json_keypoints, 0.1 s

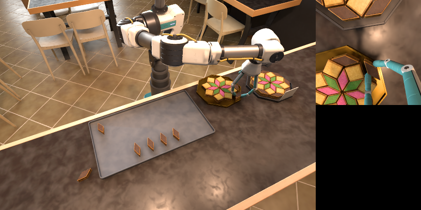R 542 182 32, -3 -3 -100, 74 -67 0, 105, tips 0 -138 177, 17 10 202, -17 9 201. Base. Camera 950 -452 721, -59 26 -77, 44 90 -4
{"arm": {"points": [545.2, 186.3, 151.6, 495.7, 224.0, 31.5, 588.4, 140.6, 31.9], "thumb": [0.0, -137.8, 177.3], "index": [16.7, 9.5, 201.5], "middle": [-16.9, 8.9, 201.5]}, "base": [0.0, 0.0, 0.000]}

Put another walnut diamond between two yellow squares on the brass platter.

{"arm": {"points": [546.2, 187.4, 147.0, 498.3, 224.2, 27.0, 587.4, 142.8, 27.2], "thumb": [0.0, -137.0, 177.7], "index": [14.2, 8.4, 201.5], "middle": [-14.4, 7.8, 200.7]}, "base": [0.2, 0.0, 0.000]}
